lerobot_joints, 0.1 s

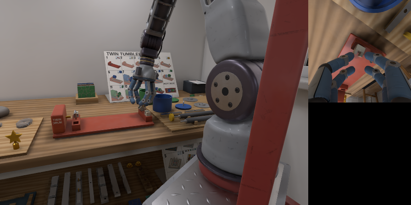R joints 24 22 120 19 47 138, 704 -112 76, -3 28 -96, -100 -7 1, 22, tips 18 -19 147, 18 19 146, -18 19 146, -18 -19 146. Torso joints 382. Base. Camera 205 420 290, 60 -75 -28, -78 -63 3
{"j1.pos": 23.5, "j2.pos": 21.8, "j3.pos": 120.5, "j4.pos": 19.4, "j5.pos": 47.3, "j6.pos": 138.1, "grip.pos": 17, "thumb_x.pos": 18.5, "thumb_y.pos": -19.1, "thumb_z.pos": 146.7, "index_x.pos": 18.4, "index_y.pos": 19.0, "index_z.pos": 146.5, "middle_x.pos": -18.4, "middle_y.pos": 19.0, "middle_z.pos": 146.4, "ring_x.pos": -18.4, "ring_y.pos": -18.9, "ring_z.pos": 146.3, "t1.pos": 382.1, "forward.pos": 0.0, "left.pos": 0.0, "turn_left.pos": 0.0}

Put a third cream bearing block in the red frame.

{"j1.pos": 23.5, "j2.pos": 21.4, "j3.pos": 120.3, "j4.pos": 19.2, "j5.pos": 47.9, "j6.pos": 138.4, "grip.pos": 21, "thumb_x.pos": 18.5, "thumb_y.pos": -23.1, "thumb_z.pos": 146.7, "index_x.pos": 18.4, "index_y.pos": 23.0, "index_z.pos": 146.5, "middle_x.pos": -18.4, "middle_y.pos": 23.0, "middle_z.pos": 146.4, "ring_x.pos": -18.4, "ring_y.pos": -22.9, "ring_z.pos": 146.3, "t1.pos": 382.1, "forward.pos": 0.0, "left.pos": 0.0, "turn_left.pos": 0.0}
